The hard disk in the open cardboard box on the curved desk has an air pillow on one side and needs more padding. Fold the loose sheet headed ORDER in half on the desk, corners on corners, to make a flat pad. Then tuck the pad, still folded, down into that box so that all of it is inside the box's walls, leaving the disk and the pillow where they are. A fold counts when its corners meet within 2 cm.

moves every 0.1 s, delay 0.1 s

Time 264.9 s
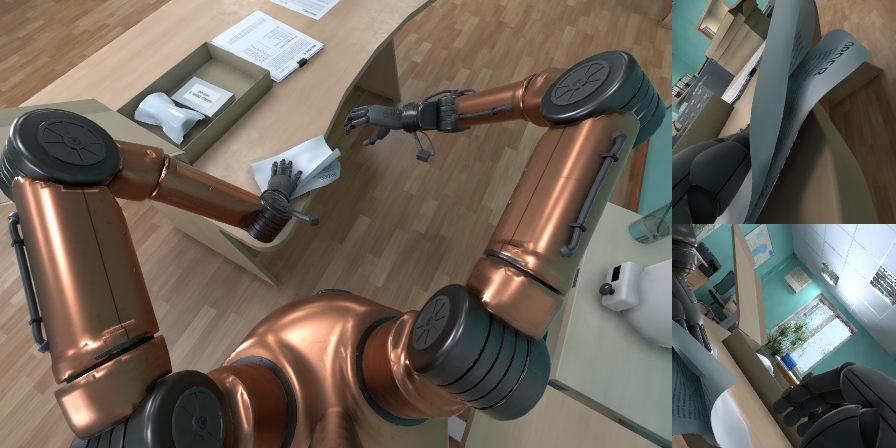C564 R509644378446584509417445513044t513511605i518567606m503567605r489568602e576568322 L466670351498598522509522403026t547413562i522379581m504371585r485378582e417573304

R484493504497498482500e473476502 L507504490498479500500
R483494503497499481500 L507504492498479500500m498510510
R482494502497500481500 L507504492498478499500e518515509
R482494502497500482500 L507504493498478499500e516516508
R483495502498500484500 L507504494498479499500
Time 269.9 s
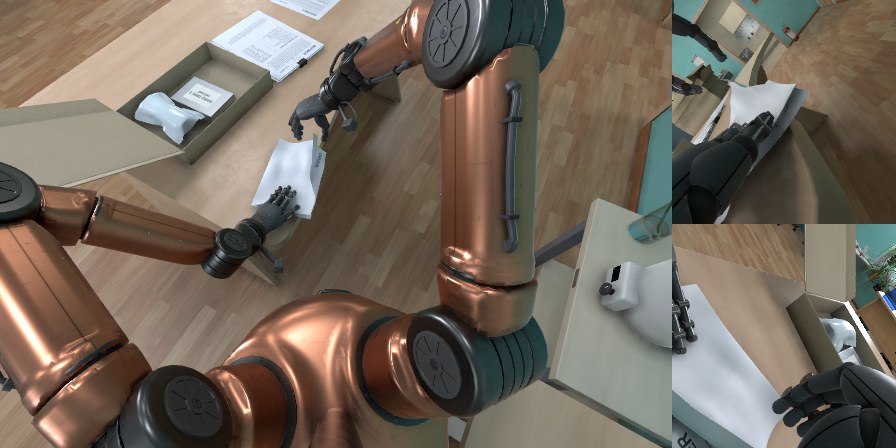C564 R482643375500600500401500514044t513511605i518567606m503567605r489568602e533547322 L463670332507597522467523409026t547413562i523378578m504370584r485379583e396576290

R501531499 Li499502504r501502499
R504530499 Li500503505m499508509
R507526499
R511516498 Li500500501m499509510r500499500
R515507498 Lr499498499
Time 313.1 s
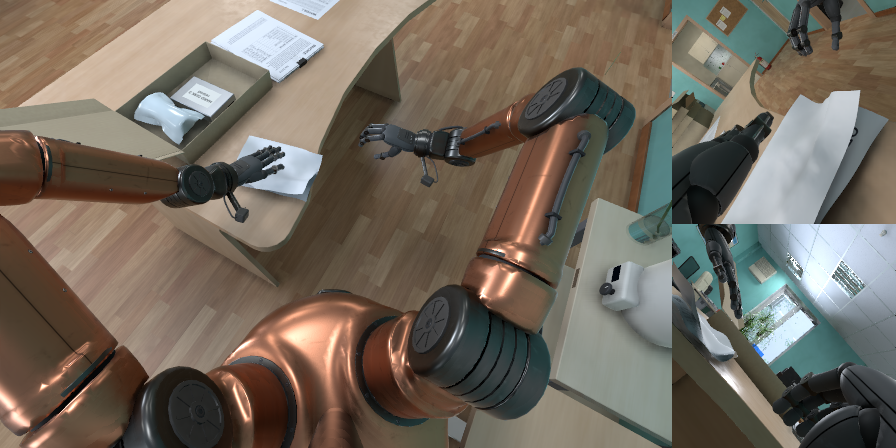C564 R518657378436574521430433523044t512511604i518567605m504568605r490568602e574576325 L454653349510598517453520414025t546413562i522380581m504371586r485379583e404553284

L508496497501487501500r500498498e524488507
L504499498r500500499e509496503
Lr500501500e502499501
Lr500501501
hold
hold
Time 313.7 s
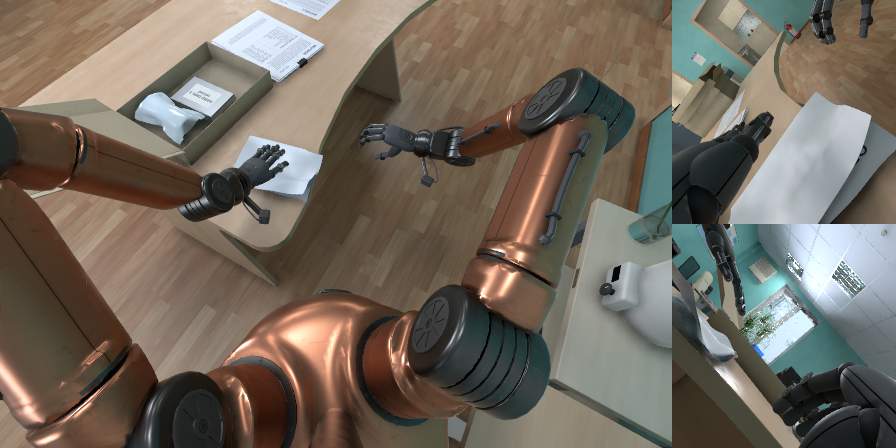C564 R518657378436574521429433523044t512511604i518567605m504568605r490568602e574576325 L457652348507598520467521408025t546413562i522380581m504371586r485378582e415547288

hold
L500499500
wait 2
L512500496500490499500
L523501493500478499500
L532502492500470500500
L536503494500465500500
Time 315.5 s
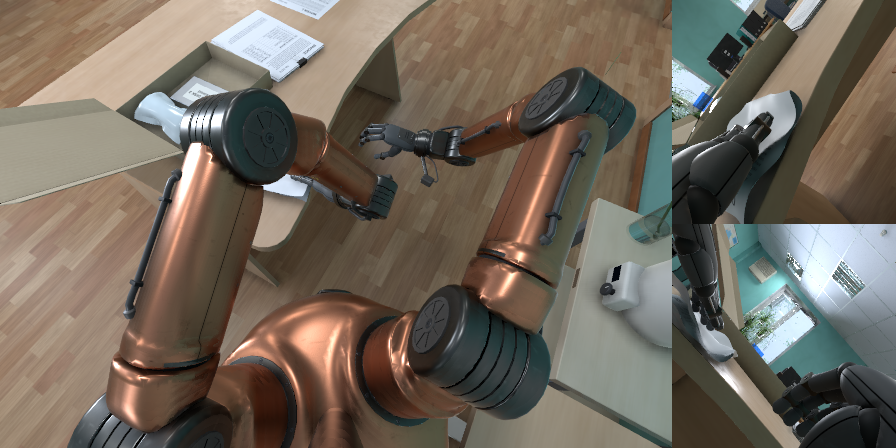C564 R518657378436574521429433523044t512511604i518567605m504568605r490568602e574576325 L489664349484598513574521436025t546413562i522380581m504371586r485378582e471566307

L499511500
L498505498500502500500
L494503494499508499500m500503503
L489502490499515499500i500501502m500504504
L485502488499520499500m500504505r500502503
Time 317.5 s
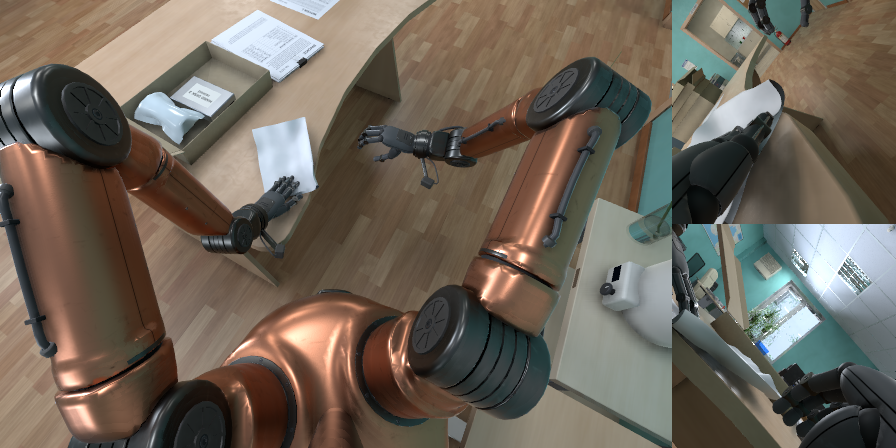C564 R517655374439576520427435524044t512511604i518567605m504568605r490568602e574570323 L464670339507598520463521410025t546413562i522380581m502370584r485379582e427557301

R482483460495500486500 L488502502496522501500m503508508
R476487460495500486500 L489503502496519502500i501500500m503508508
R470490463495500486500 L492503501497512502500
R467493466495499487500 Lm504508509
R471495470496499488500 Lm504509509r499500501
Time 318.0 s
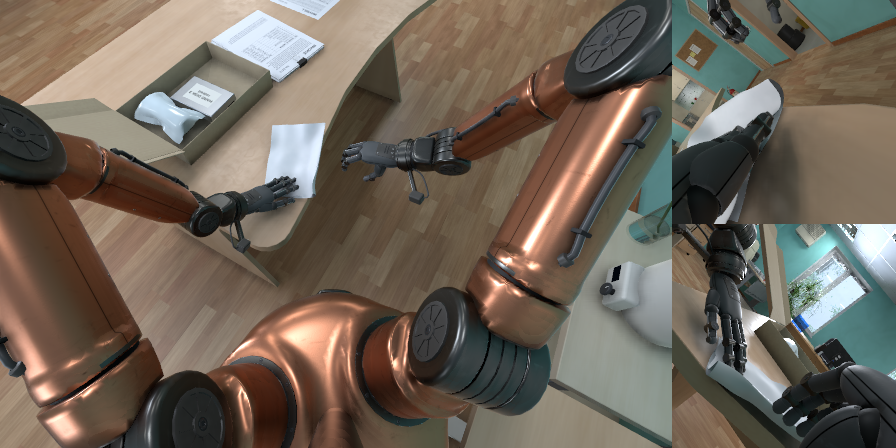C564 R507647352462592513413460529044t512511604i518567605m504568605r490568602e568547313 L458669341513598515432519430025t546413562i522380582m502370584r486379582e412559295

R477496477497500490500 Lm504509510
R487498487498500495500
Lm504510510
R499500500
Lm505510510r499501500
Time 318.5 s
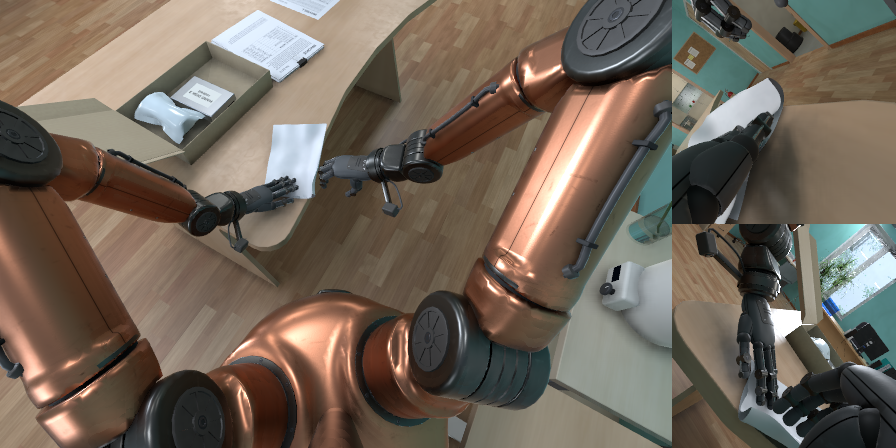C564 R497645341475597508408474530044t512511604i518567605m504568605r490568602e562540311 L457669341513598514431520430025t546413562i523380581m503370584r485378582e412559295

Lm505510510
hold
Lm505510510r499501500
Lr499501500
Lm505510510r499501499
Lr498501499
R491505503502500505500 Lr498501498
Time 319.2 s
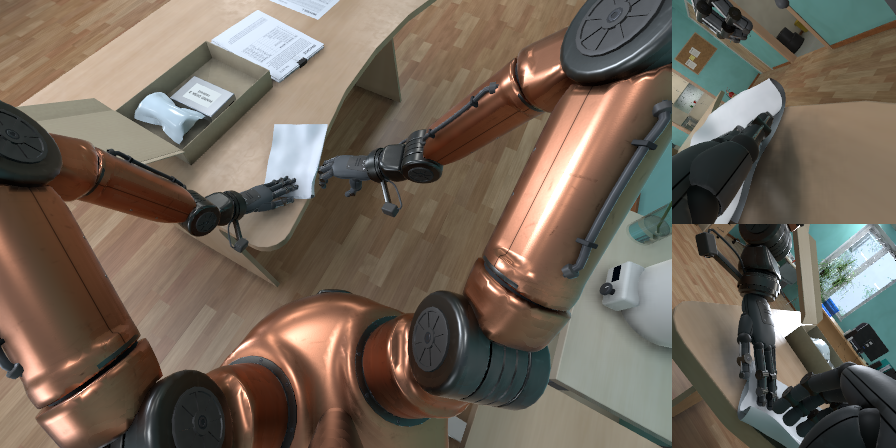C564 R497645341475596508408474530044t512511604i518567605m504568605r490568602e561540311 L457669341513598515431520430025t546413562i523380582m503371586r486379584e412559295

R481511506504500511500 Lm505510510r498500497
R478517509504500514500 Lr498498494
R479520509504500514500 Lr499498496
R485522506504500511500 Lr500499499
R493522503503500508500 Lm503511511r501501503
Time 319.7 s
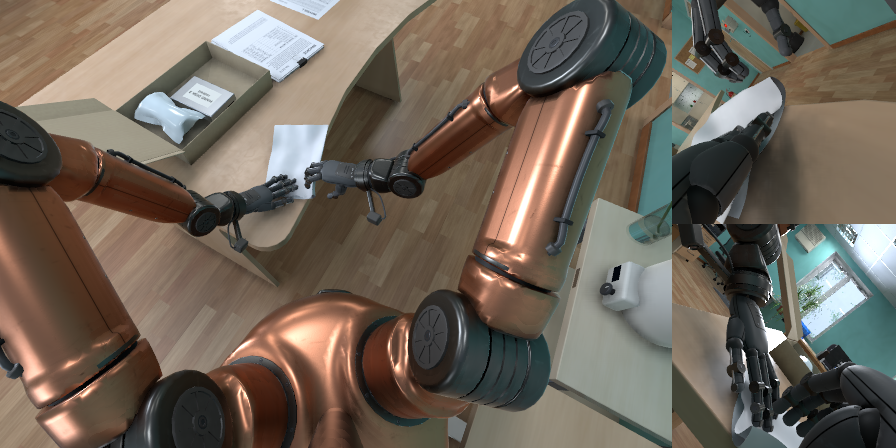C564 R487653345456589513416454527044t512511604i518567605m504568605r490568602e561554321 L457669341514598515432520430025t546413562i523380582m505370585r484378578e412559295

R499520501502501506500 Lm503512511r501501503
R502516500502501505500 Lm502512511r501502503
R504511499502500505500 Lr501501502
R506507497502500506500
R507507497502500507500
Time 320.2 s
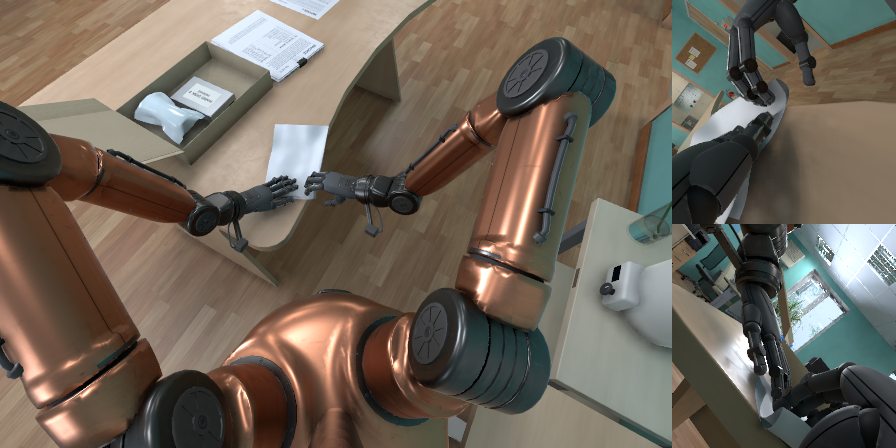C564 R486661345446582517422443526044t512511604i518567605m504568605r490568602e563568328 L457669341514598515432520430025t546413562i523380582m505371585r485379582e412559295

R507508498502500507500 Lm502512511r500499500
R505510499502500507500 Lm501512511
R503512498503500508500
R502513499503500509500
R500513500503500510500 Li499500500m500512511
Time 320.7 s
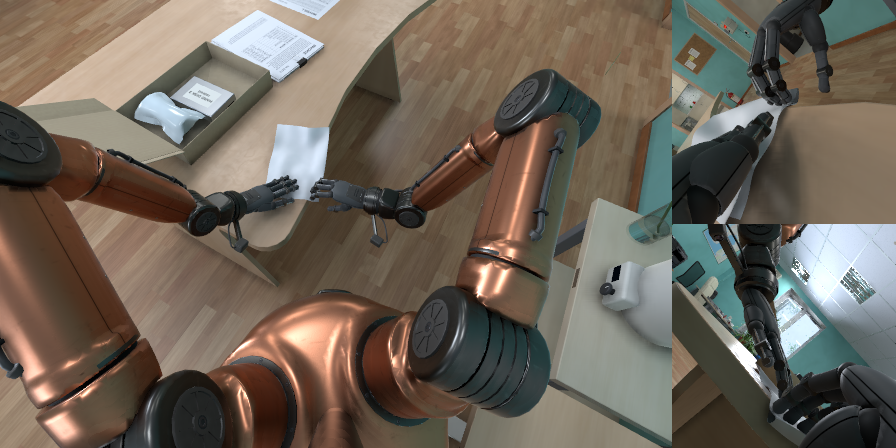C564 R488666344435573521431431522044t512511604i518567605m504569605r490570602e568580329 L458669341514598515431520430025t546413562i523380581m505371585r485378582e412559295

R497513501503500510500r500497500
R495512502503500510500m499498500r500496499 Lm499512511
R494510503502500508500m499496500 Lm498512511
R494508503501500505500r500494499
R495506503500500502500m499495500 Lm497512511r499501499
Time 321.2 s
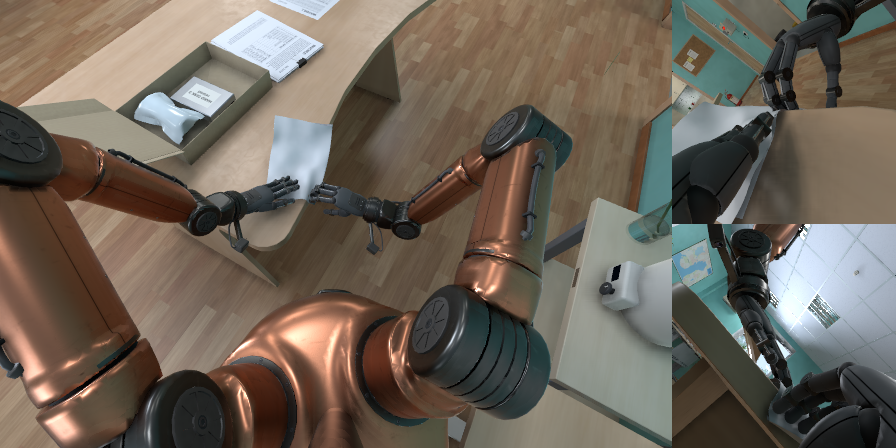C564 R486670345422558525445418517045t512511604i518567605m503570605r490571602e569595330 L458669341514598515431520431025t546413562i522379580m506371585r486378582e411559295

Rr500494500 L497505499i500501502m496512511
Rm500496501 Lr499501499
Rr500495500 Lm495512512r499501499
Rm500497501 Li500502502r499501499
Li500501501m494512512r499501498
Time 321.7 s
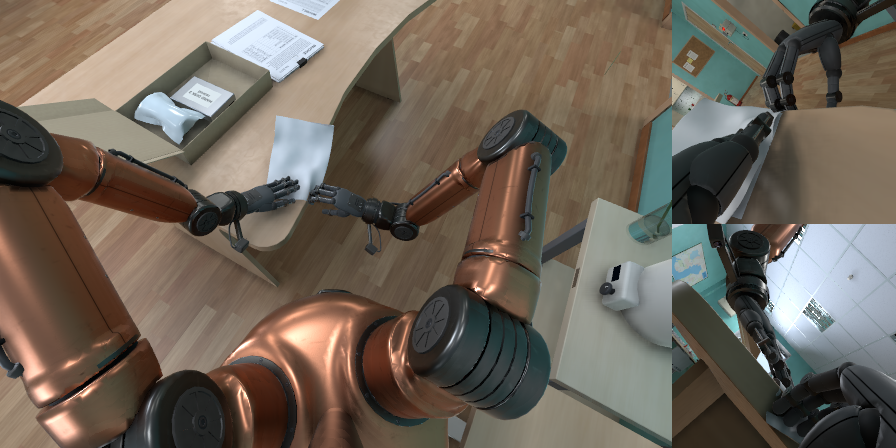C564 R486671345421556525446417517043t512511604i518567605m503567605r490568602e569598330 L458669341514598515430520431025t546413562i522379581m506371585r486378582e412560295

hold
R498502501 Lm494512511r499499496
R502499500499500497500m500499500r500497500 L497504499m493512511r499498496
R506496498498500495500 Li501501500r500498499
R509491497497500492500 Lm493513511r500498500
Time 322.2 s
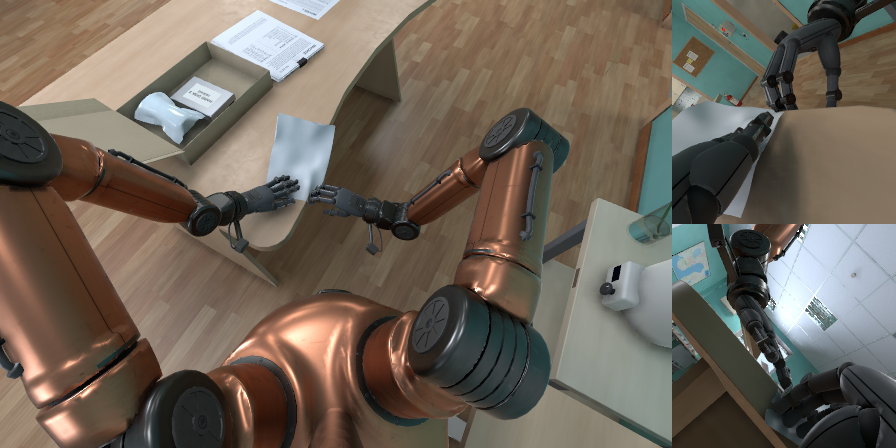C564 R487670345423558525445419518043t512511604i518567605m503566606r490566602e570597330 L458669340514598515430520431025t546413562i522380582m505371585r484378579e412559295

R511486496496500489500r500499500
R512480496495500486500m500501500r500501500 Lr501502503
R511474496494500483500r500503500
R508470496494500482500 Lm497512512
R506468497494500483500
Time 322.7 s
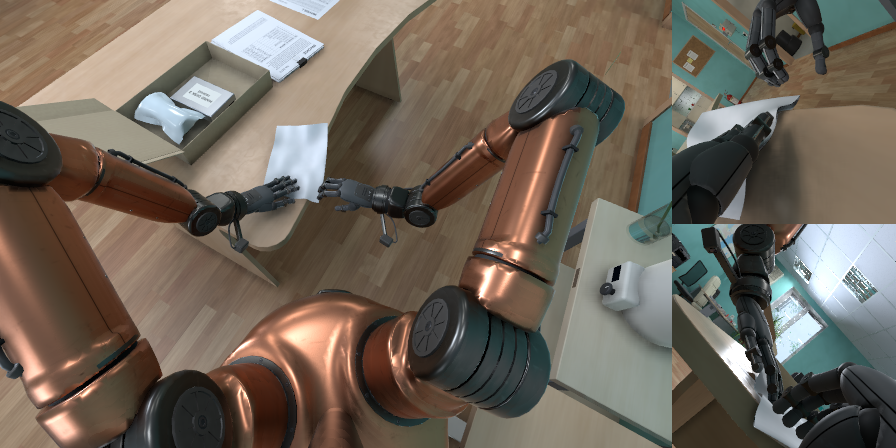C564 R493661342440578519426437524043t512511604i518567605m503567606r490567602e570575327 L458669340514598515430520431024t546413562i523380581m502371585r485378581e412559295

R505470498494500483500
R505475498495500483500 Lm498513512
R503484499496500488500
Lm499513512
R500499501
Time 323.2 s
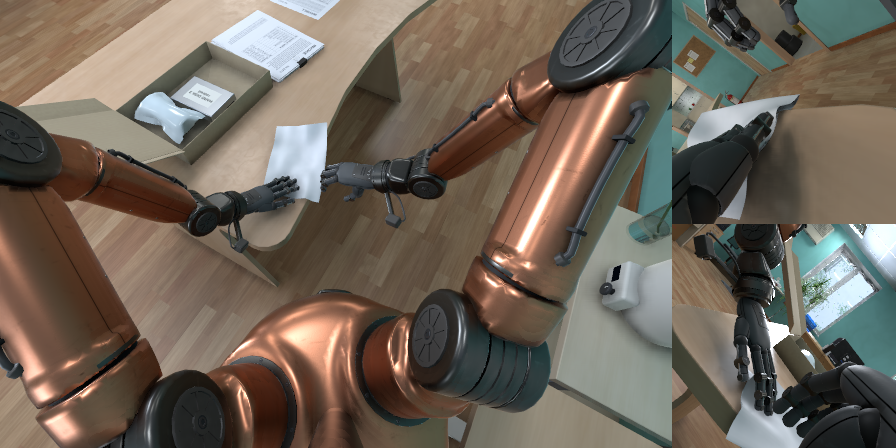C564 R497649341463592512413461529043t512511604i518567605m503567606r490568602e564547316 L458669341514598515431520431024t546413562i523380581m502371586r485378581e412559295

hold
Lm499512511
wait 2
Lm499512511
L498500498
L498492498m500512511
L499484500
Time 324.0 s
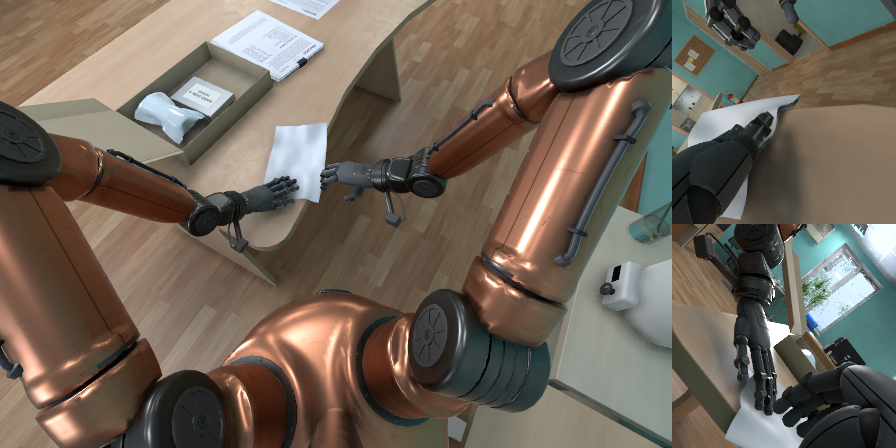C564 R497649341463592512413461529043t512511604i518567605m503567606r490568602e564547315 L458669340514598515431520431024t546413562i523380581m503371586r485378581e412559294

L500478503
L501475510m501498498
L500475518499501500500m501491492
L499480525500502500500e490501494
L499486529m500493493e495506501
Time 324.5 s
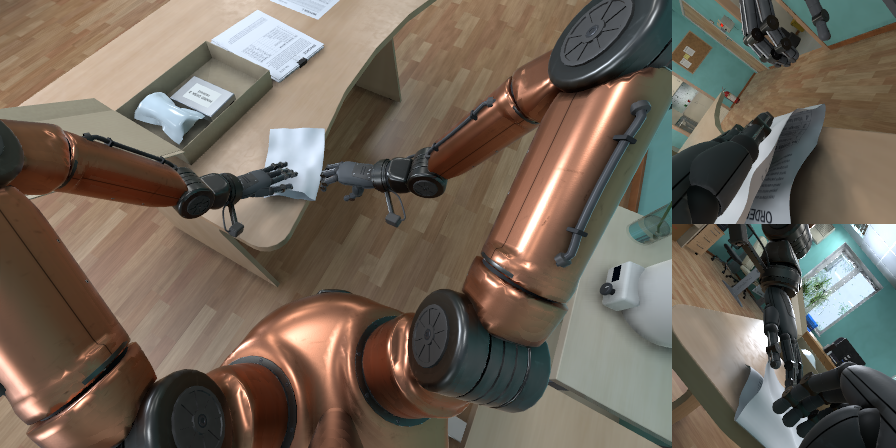C564 R497649341463592512413461529043t512511604i518567605m503567606r490568602e564547315 L457658345512598512430517430021t546413562i523380581m503378593r485378581e410552289

L502493529501501499500e503508508
L502499527501502499500e510508513
L502501519
L501501508
hold
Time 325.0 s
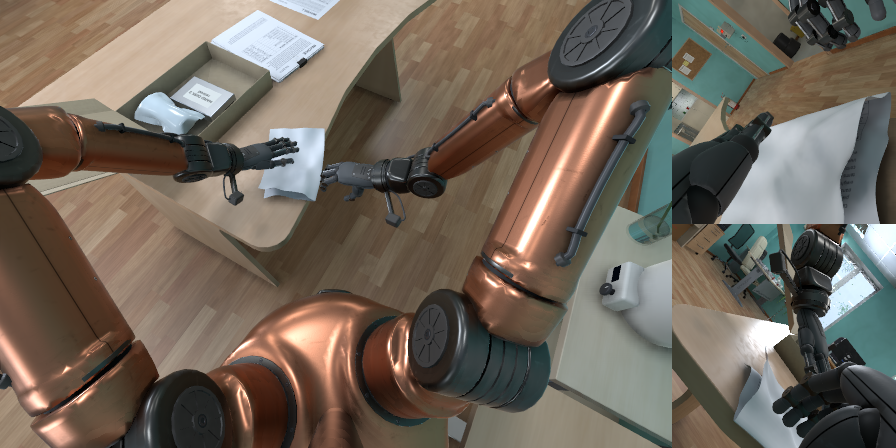C564 R497649341463592512413461529043t512511604i518567605m503567606r490568602e564547315 L458655359513598513428518433024t546413562i523380581m503372586r485378581e412556292

hold
hold
R508500511 L496504492500502499500
R516500522 L491509485500503499500
R520500529 L490514485500503500500
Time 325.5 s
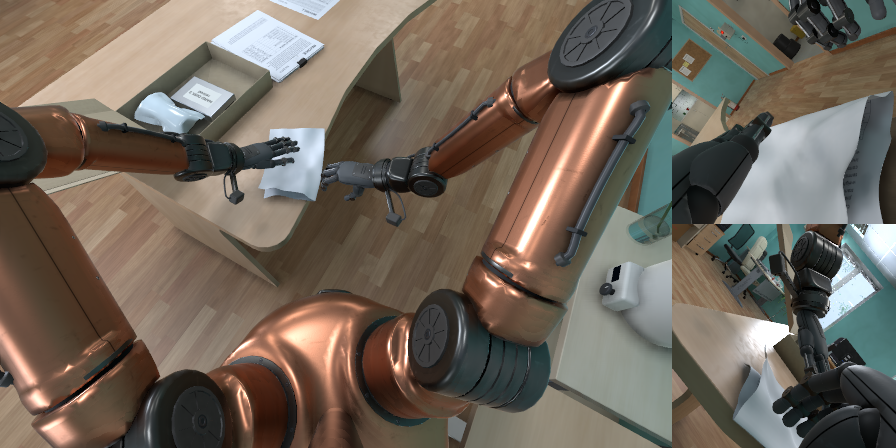C564 R497649341463592512413461529043t512511604i518567605m503567606r490568602e564547315 L458655359514598513428519433024t546413562i523380581m503372586r485378581e411556292

R522500531 L493518487500504500500
R524499533 L496522492
R523499533 L497523496
R520500530 L499522498500501500500
R518500525 L499519498
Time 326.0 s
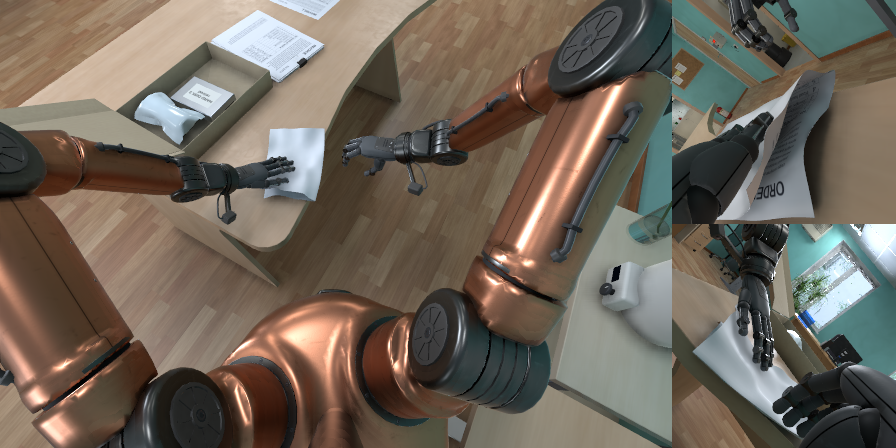C564 R510649360463592512413461529043t512511604i518567605m503567606r490568602e566550317 L454666352515598512425519437024t546413562i523380581m503372586r485378581e406563293

R511499515 L499511499
L500504499500499501500
L502503499500495501500i500500501
L505502495499492500500i499501502m500503504r499501502
L506501493498491500500i499501502m500504505e500498499
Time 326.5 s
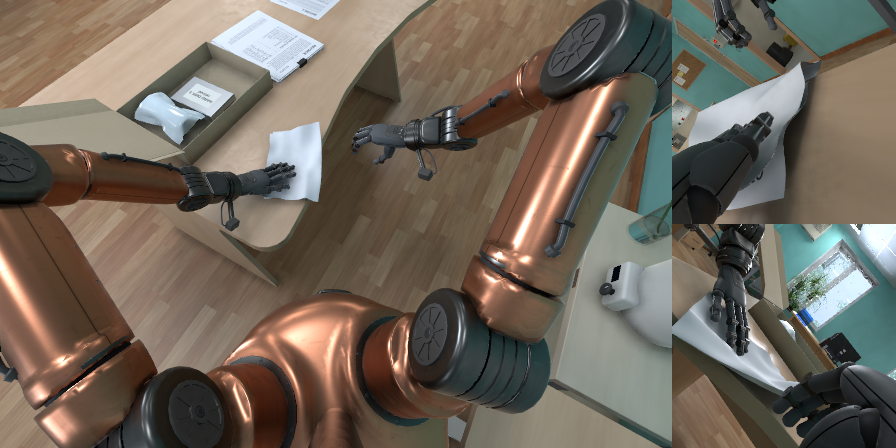C564 R515649367463592512413461529043t512511604i518567605m503567606r490568602e566552318 L454670352515598514426521436026t546413562i523379580m504369583r486378581e402569293

L508501493498488501500e521484510
L510502493499485501500m501505506e535478516
L509502493499484502500r500502502
R500500500 L509502493498484502500i501501502m501506506
L510502494498484501500m501506507r501502502
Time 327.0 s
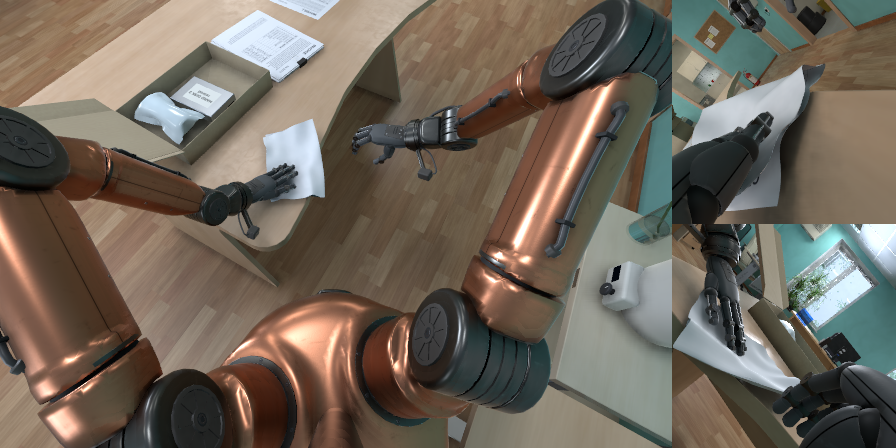C564 R515649367463592512413461529043t512511604i518567605m503567606r490568602e566552318 L459670349512598517443521420026t546413562i522379581m503369583r485377581e412563297

L511502495498483501500m501506507
L511503495498483501500m501506507
L511503496498483501500
L511503497498484501500i500501500m500507507e536496510
L512503497498484501500i500501500e538497509
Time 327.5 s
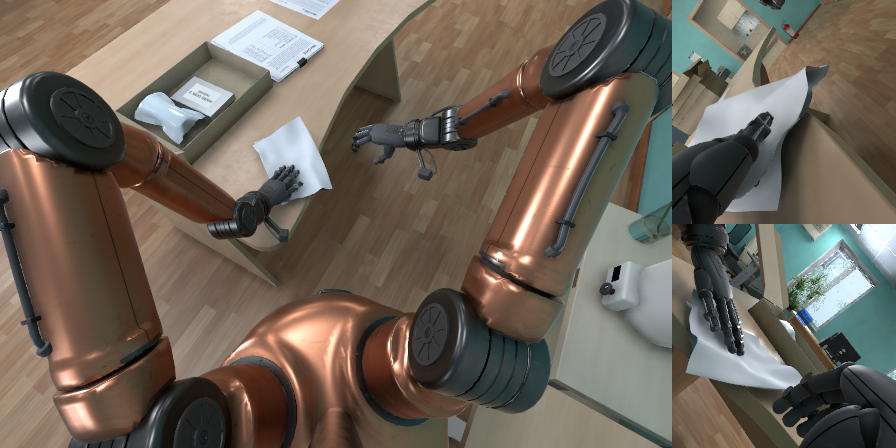C564 R515649367463592512413461529043t512511604i518567605m503567606r490568602e566552318 L464670347507598520470521407025t546413562i523380582m505370584r486378582e428559302

L512503498497483501500m499507507
L512503499497483501500i500501500m499507507r499501500
L512504499497483501500i499501499
L512504500497484500500i499501499
L512504501497484500500i500501498
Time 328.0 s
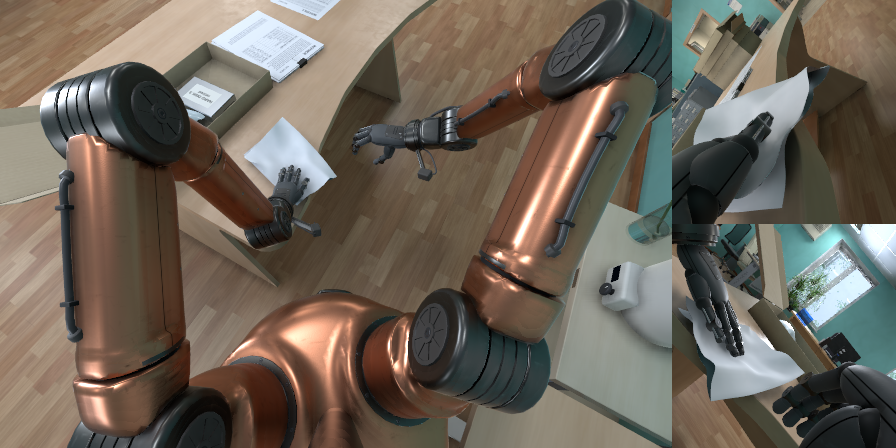C564 R515649367463592512413461529043t512511604i518567605m503567606r490568602e566552319 L470670347500598522499522402024t546413562i522381583m504371585r485380582e445558306

L511504502497483500500i500500497m500507507
L512504503497483500500i501498494r501499500
L512503504497483500500m499507508
L511503504497484499500i501497498
L510503505498484499500i500498499m499508509
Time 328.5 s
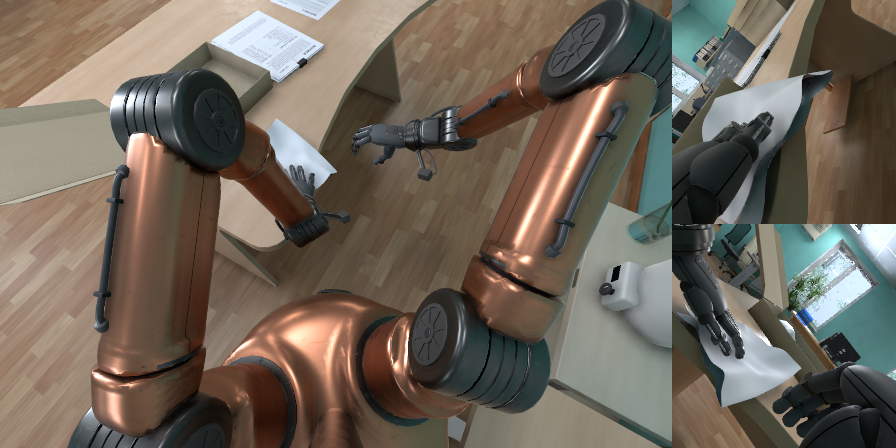C564 R515649367463592512413461529043t512511604i518567605m503567606r490568602e566552318 L477670348493598521529522407026t546413562i522379578m504370584r485378582e459559306

L507503503498489499500i500502504
Li500502503
L500503499497499499500i500502503m499509510
Li500502503
Lm499510510
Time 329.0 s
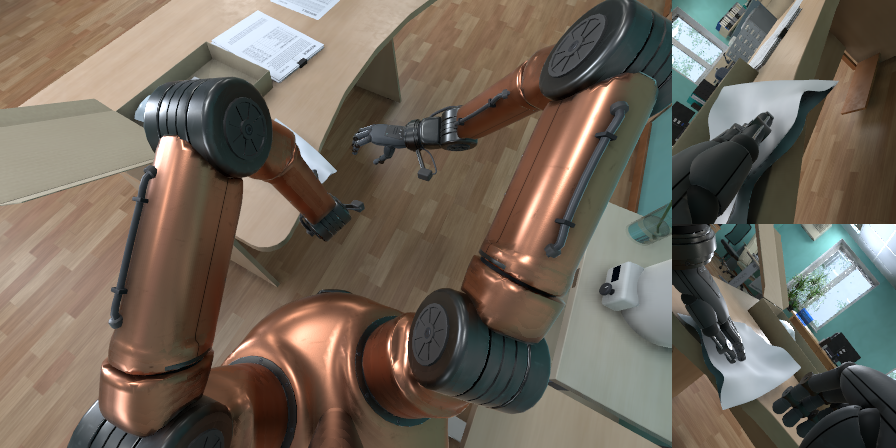C564 R515649367463592512413461529043t512511604i518567605m503567606r490568602e566552318 L479670350490598519543522412026t546413562i523378579m504370584r486378582e465561306

Li500502503
Li500502503
L500503499m499510510
Li500501501
hold
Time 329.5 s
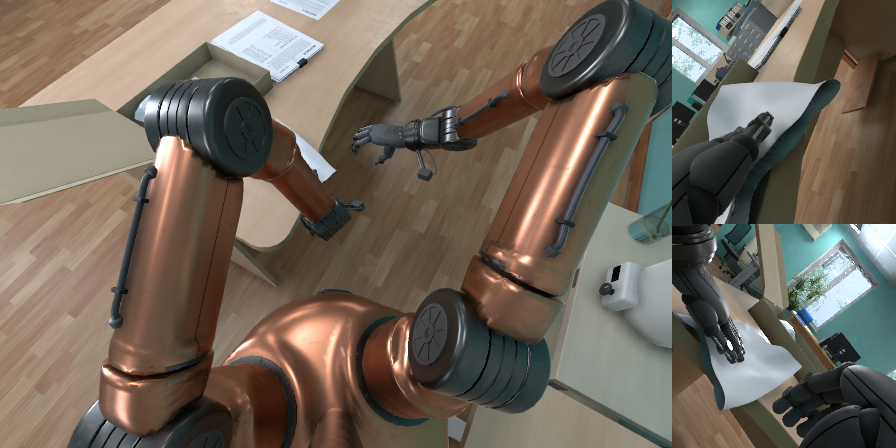C564 R515649367463592512413461529043t512511604i518567605m503567606r490568602e566552318 L479670350490598519543522412025t546413562i523380582m504370585r486378582e465561306

Lm499511510
Li499500500
L500496499
L500484498m499511511
L499473497498502499500
L497467497499505499500i501500500m500500501
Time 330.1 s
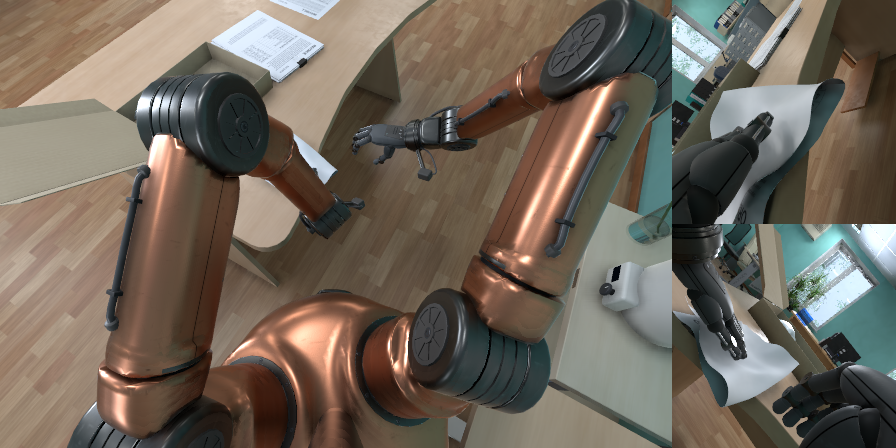C564 R515649367463592512413461529043t512511604i518567605m503567606r490568602e566552318 L479667349491598518543520412021t546413562i522380582m503378592r486378582e464558304

L494470495500512499500m501493494
L489476493500521500500m501493493e467476485
L485484493500525500500m501495494
L484492494500526500500m500496496
L484497495499526500500
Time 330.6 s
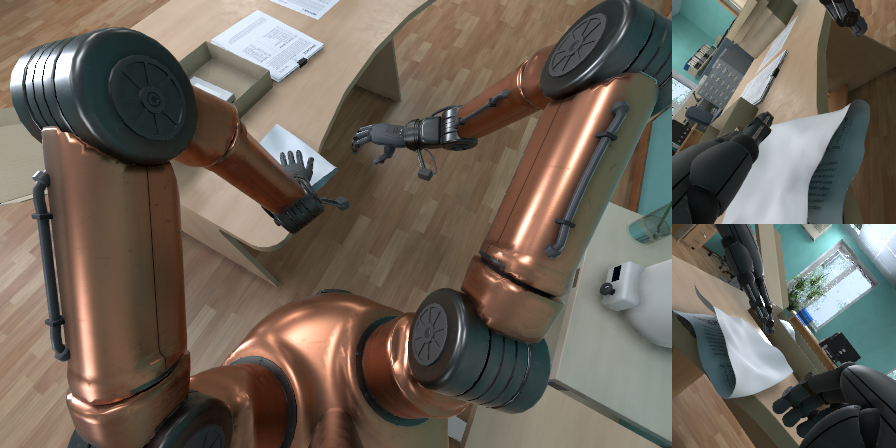C564 R515649367463592512413461529043t512511604i518567605m503567606r490568602e566552318 L475653347496598519516520403023t546413562i523380582m504374588r486378582e450544297

L484499498499526500500m500499499
L484500500500527500500m500500499
L484500502500527499500
L484500504500526499500m500500499
L485500506500526500500
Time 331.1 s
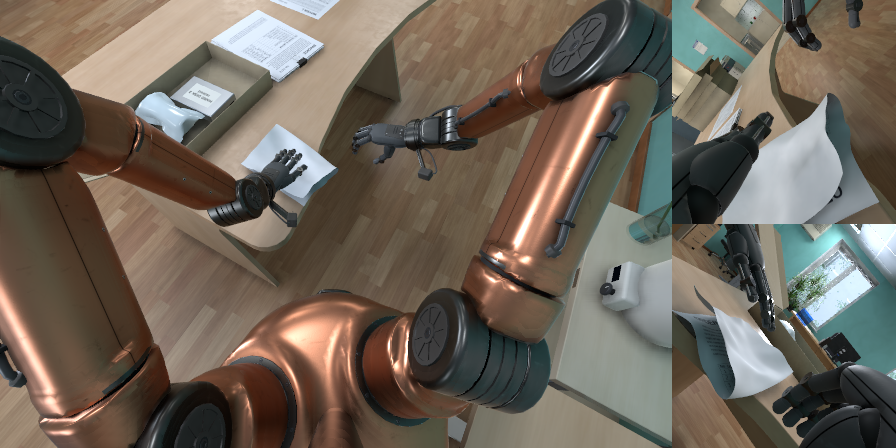C564 R515649367463592512413461529043t512511604i518567605m503567606r490568602e566552318 L467653346506598518468519407025t546413562i523380582m504371585r486378582e427544292

L486500508500526500500m500500501
L488501509500525499500
L488502510500524500500
L487501513500523500500e442572482
L488499512501519500500e461563486
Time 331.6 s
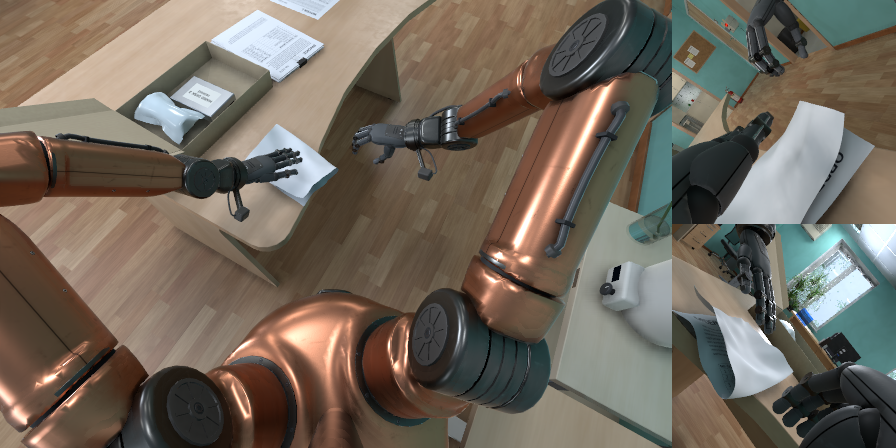C564 R515649367463592512413461529043t512511604i518567605m503567606r490568602e566552318 L460653349513598512428518433025t546413562i523380582m504371586r486378582e398562285

Lm500500499
L500499501500502499500
hold
hold
L508502507
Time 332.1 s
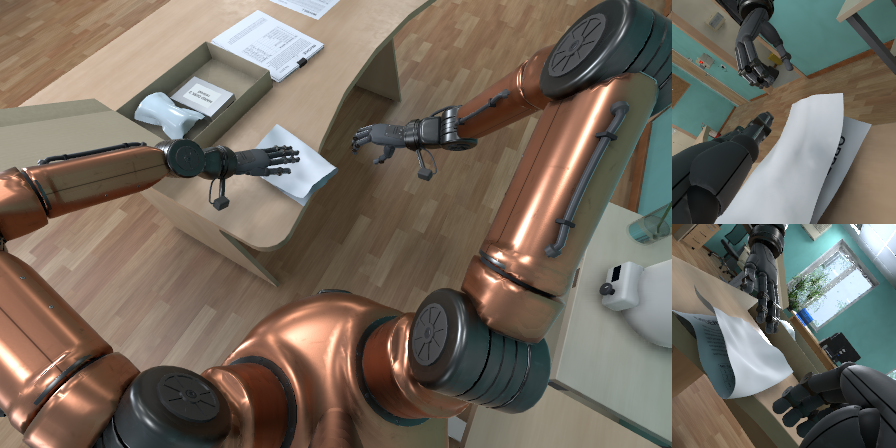C564 R515649367463592512413461529043t512511604i518567605m503567606r490568602e566552318 L457653353516598511418519446025t546413562i523380582m504371585r486378582e388578281

L515504515m500500501
L519507520
L519510520
L514515515
L507520508m500500499
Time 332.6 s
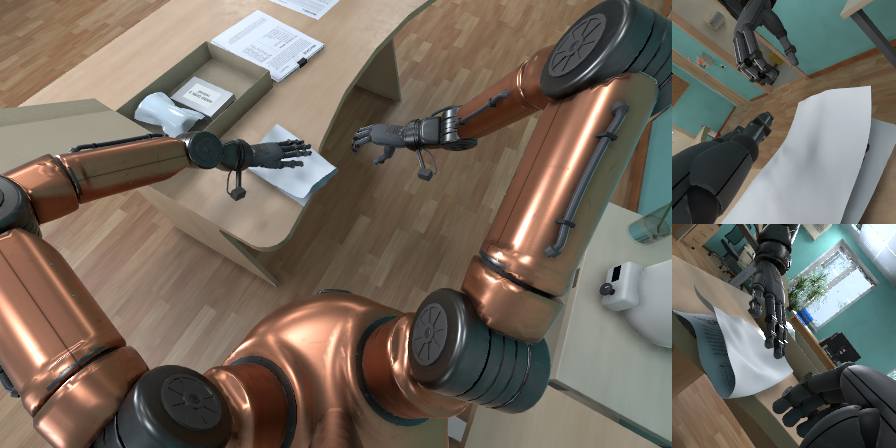C564 R515649367463592512413461529043t512511604i518567605m503567606r490568602e566552318 L465656360516598510418519446025t546413562i523380582m504371586r486378582e394582289

L503522504
L501522501m500500499
L501521500
L500518500
L500511500
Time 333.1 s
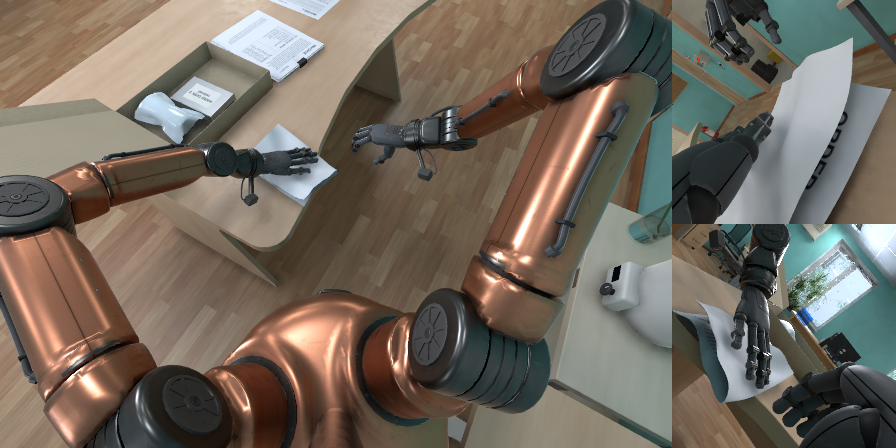C564 R515649367463592512413461529043t512511604i518567605m503567606r490568602e566552318 L467668363516598511418519446025t546413562i523380582m504371585r486378582e397590293

Lm500501502
L500503499499495501500i499501501r499501501
L501503499499490501500m500503504
L501502499499488501500i499502502m500504505
L501502499498487501500i499502503m499505506
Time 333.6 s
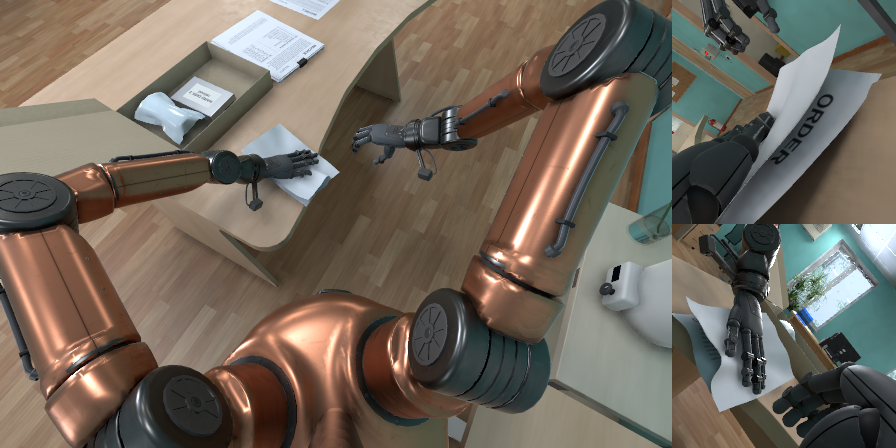C564 R515649367463592512413461529043t512511604i518567605m503567606r490568602e566552318 L467670363516598513422521441027t546413562i523378580m504368582r485377580e399588295

L500502500498486501500m499505507r499502502
L500502501499486501500i499503503m499506507
L500502502499486501500i498503503m499506507r499502503
L500502501498487501500r500502502
L499502500498492502500m498506507
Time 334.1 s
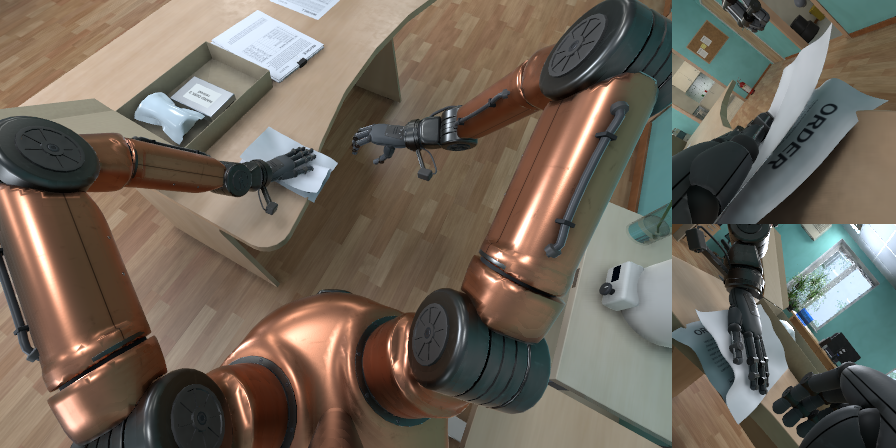C564 R515649367463592512413461529043t512511604i518567605m503567606r490568602e566552318 L468670363513598517439522424026t546413562i523380581m504369584r485378582e413571301

Lm498507507
Lm498507507
Lm498507507
hold
R499500498 L499500499r501500500
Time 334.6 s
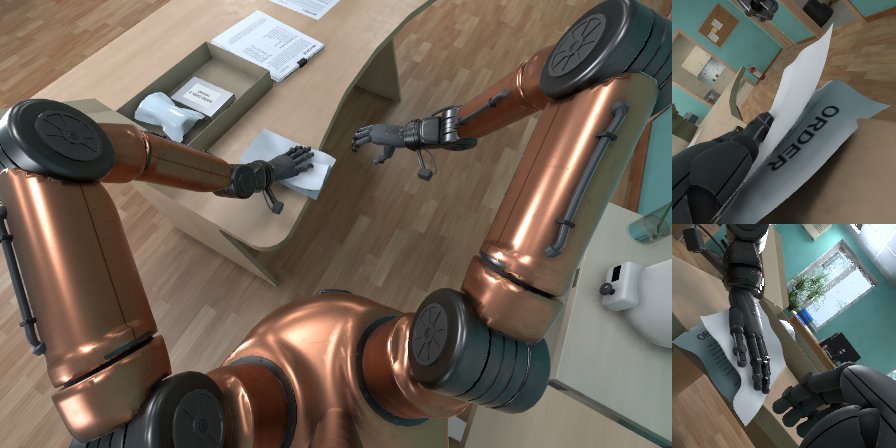C564 R515649367463592512413461529043t512511604i518567605m503567606r490568602e566552318 L468670364511598518444521420025t546413562i522380582m504370584r485379583e418568302

R497499492 L499489499i500501501m498507508
R494498485 L499477498r501499500
R493497481 L498467496499502500500i501499499m500503503r500499499
R494497483 L495466493499506500500m501497496
R496498490 L489473486499511500500m501495494r500499498
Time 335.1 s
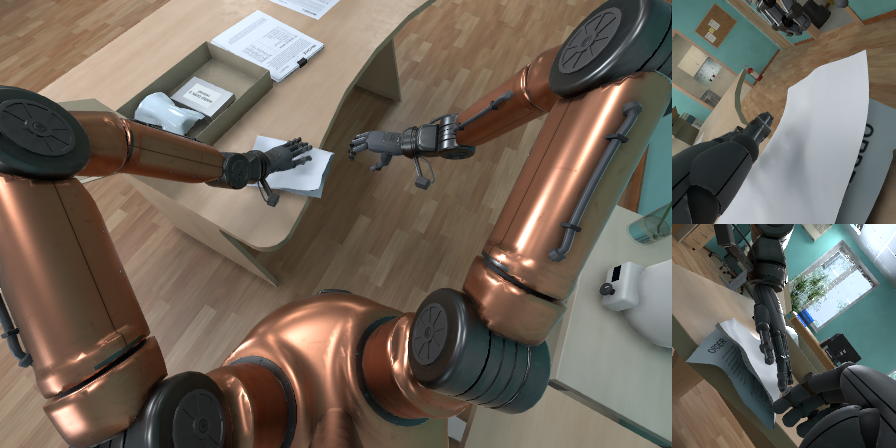C564 R512648360463592512413461529043t512511604i518567605m503567606r490568602e566550316 L467660362511598516442520421021t546413562i522381582m502377592r486379583e417561299

R498499496 L485482480499514500500i500499499m501495495r500498498
L483491478500515500500
L485497480500514500500
L491499489500508500500r499498498
L497499497
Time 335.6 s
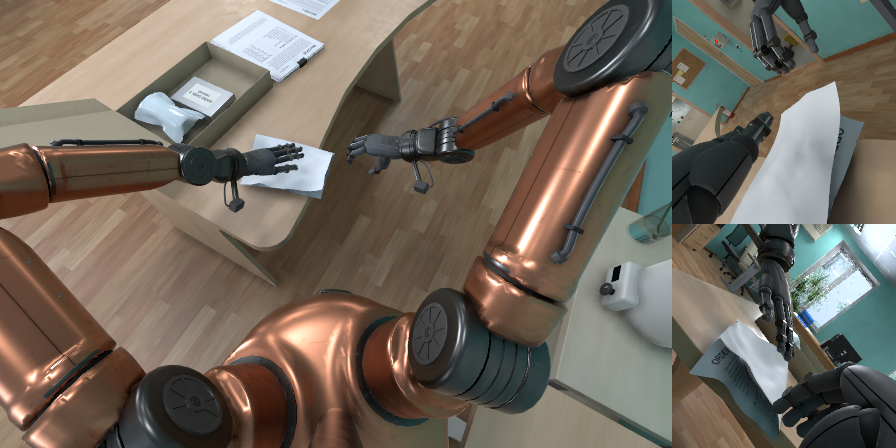C564 R512648359463592512413461529043t512511604i518567605m503567606r490568602e567549315 L460653353514598512424519437025t546413562i522379581m504371586r486378582e395567285

hold
hold
R500500500 L502510502499500500500
R498500501 L504521504499500501500
R486498503501500502500 L504527504
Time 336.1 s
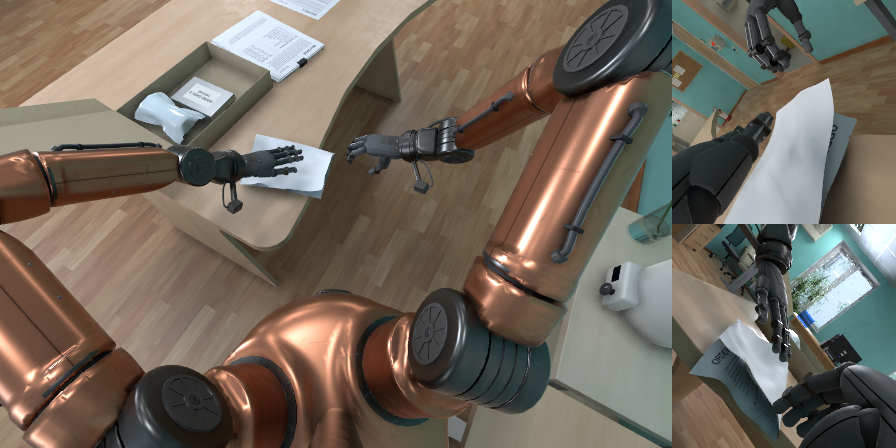C564 R512648359463592512413461529043t512511604i518567605m503567606r490568602e567549316 L460656353514598512424518438025t546413562i522379581m504371586r485378581e394570285

R471497504502500504500 L502528502
R463500504501500504500 L500528500
R462505504501500504500 L499525500
R470511503502500504500 L500516500
R480516501502500505500 Lm500501501r500499499
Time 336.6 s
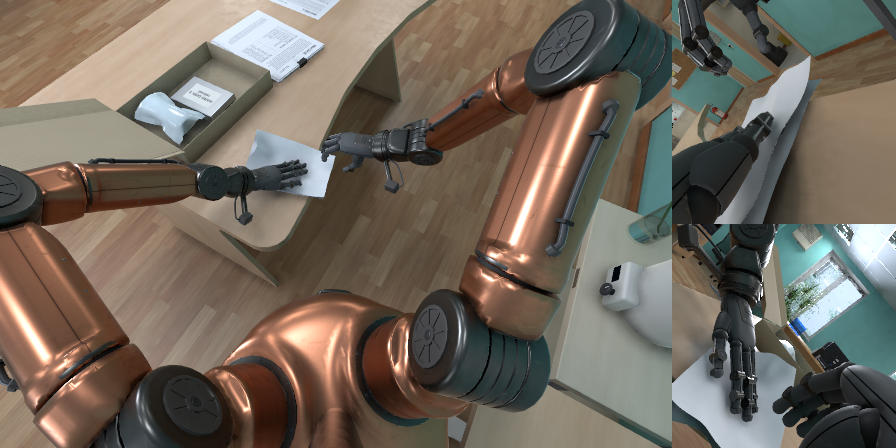C564 R495649361457589514415455528043t512511604i518567605m503567606r490568602e563553320 L461670354514598512424518438026t546413562i522379581m504369583r485377581e396579290

R490520500501500505500 Lm500503504
R497522500501500504500 Lm500504504
R500520500502500504500 Li500502502m500505505
R501517500502500505500 Lm500505506r500501500
R504512499502500506500 Lm500505506r500501500
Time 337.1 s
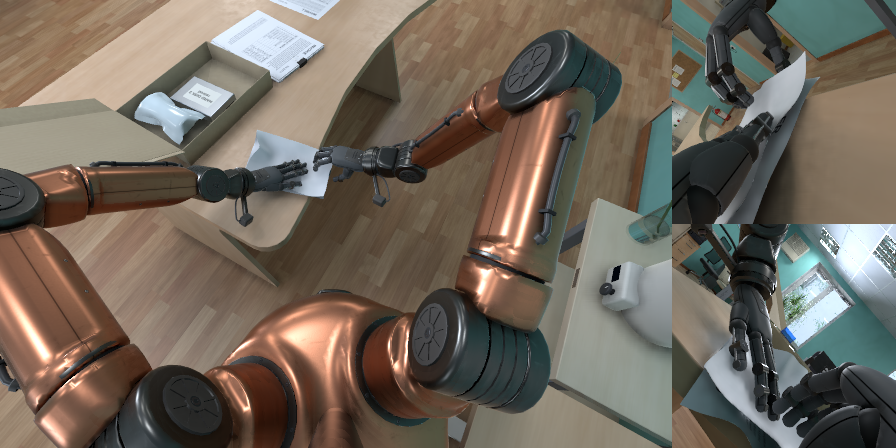C564 R491660361449585516419447526043t512511604i518567605m503567606r490568602e562566327 L461670354514598513424519438026t546413562i522379580m504369582r485376580e395581290

R506508497502500506500 Li500502502m500506507r500501500
R507507497502500506500 Li500502503r500501499
R507508498502500506500 Lm500507507r500500499
R505510498502500507500 Lm500507507r500500498
R503512499503500509500 Lm500507508r500499497
